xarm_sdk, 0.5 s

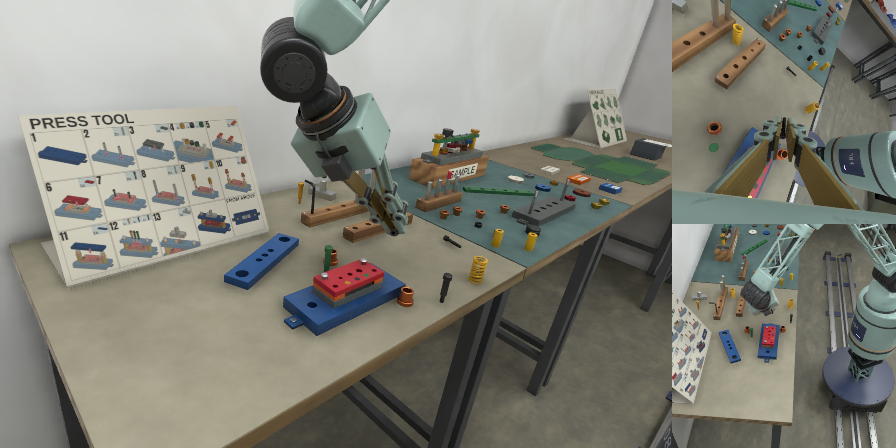R 637 -87 981, -39 -50 -77, -91 11 39, 10. Base. Camera 491 623 1292, 31 -85 -42, -92 -38 10
arm.set_servo_cartesian([637.1, -86.7, 981.1, 153.1, -30.3, -82.8])
arm.set_gripper_position(47)
base.move(0.0, 0.0, 0.0)

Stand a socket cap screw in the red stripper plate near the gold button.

arm.set_servo_cartesian([645.4, -51.3, 980.7, 145.6, -12.2, -43.3])
arm.set_gripper_position(0)
base.move(-0.1, -0.1, 0.0)
